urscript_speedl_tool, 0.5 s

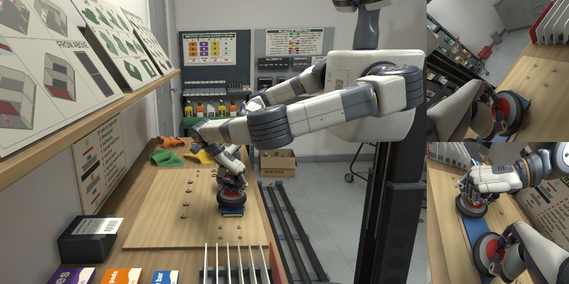R 49 454 1053, 0 100 0, -80 0 -59, 10, tips 18 29 107, 18 63 108, 7 45 62, -10 43 56, -22 42 51. L 51 454 902, 0 100 0, -92 0 40, 10, tips 18 -29 107, 19 -64 108, 7 -44 64, -10 -41 57, -22 -41 52. Base. Camera 522, -1 29 96, 100 2 0

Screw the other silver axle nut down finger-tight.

speedl(in_tool([0.001, 0.001, 0.002, 0.02, -0.01, -1.37]), a=5) # right
rq_move(227) # right
set_thumb([0.000, 0.000, 0.000]) # right
set_index([0.001, 0.002, 0.001]) # right
set_middle([0.000, -0.001, 0.019]) # right
set_ring([0.001, -0.004, 0.016]) # right
set_little([0.000, -0.004, 0.013]) # right
speedl(in_tool([-0.002, 0.003, 0.000, -0.01, 0.00, -1.33]), a=5) # left
rq_move(228) # left
set_thumb([0.000, -0.003, 0.000]) # left
set_index([-0.001, 0.002, 0.001]) # left
set_middle([-0.002, 0.000, 0.013]) # left
set_ring([0.000, 0.001, 0.012]) # left
set_little([0.000, 0.002, 0.009]) # left
set_base([0.000, 0.000, 0.000])
